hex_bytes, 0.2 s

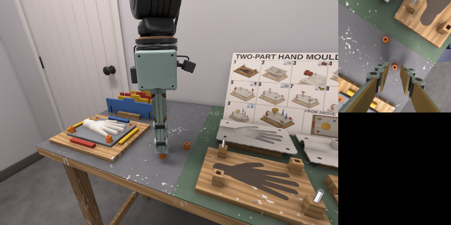R -27 251 366, 0 100 0, 2 0 -100, 33. Camera 308, -1 41 91, 100 2 0

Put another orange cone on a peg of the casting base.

8027FF8CB800800800CF4
